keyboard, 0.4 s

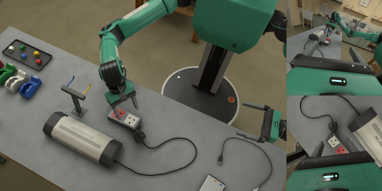R -30 997 558, 29 91 -29, -83 8 -55, 74. L 396 880 472, -94 7 33, 32 -13 94, 110. Camera 1141, 3 84 54, 100 -4 0

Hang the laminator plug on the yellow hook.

R> d20 f34 s34 i3 q1 j1 x4
